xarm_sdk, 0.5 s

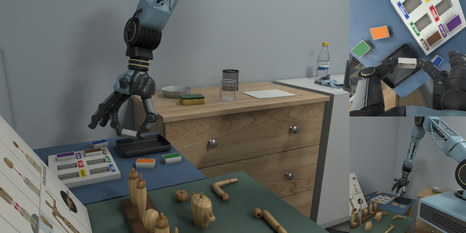R 747 -133 71, 15 17 -98, 97 -22 11, 44, tips 0 -36 176, 30 105 170, 0 31 178, -30 105 170. Base. Camera 540 679 349, 9 -96 -28, -100 -9 -1
arm.set_servo_cartesian([746.7, -132.7, 71.0, 173.6, -11.1, 78.7])
arm.set_gripper_position(244)
arm.move_thumb(0.0, -35.7, 175.9)
arm.move_index(30.3, 105.5, 170.5)
arm.move_middle(0.0, 31.4, 178.2)
arm.move_ring(-30.3, 105.5, 170.5)
base.move(0.0, 0.0, 0.0)

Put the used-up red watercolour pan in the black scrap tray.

arm.set_servo_cartesian([712.6, -157.2, 59.2, 177.5, 1.7, 84.8])
arm.set_gripper_position(163)
arm.move_thumb(0.0, -30.4, 175.0)
arm.move_middle(0.0, 23.2, 176.3)
arm.move_ring(-30.3, 105.5, 170.4)
base.move(0.2, 0.0, 0.0)
